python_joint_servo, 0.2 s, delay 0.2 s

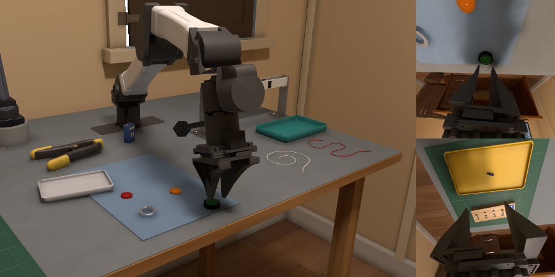R joints 1 25 74 81 89 -3, 399 -294 118, -1 2 -100, -7 100 2, 75. L joints 13 56 41 67 90 0, 563 185 33, 27 -6 -96, 22 98 0, 25. Camera 1096 -291 391, -72 61 -34, 64 77 3
right.servo_j([0.013, 0.442, 1.295, 1.412, 1.547, -0.053])
right.gripper.move(0.075)
left.servo_j([0.226, 0.984, 0.714, 1.163, 1.575, 0.004])
left.gripper.move(0.025)

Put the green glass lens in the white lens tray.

left.servo_j([0.226, 0.982, 0.752, 1.160, 1.559, 0.004])
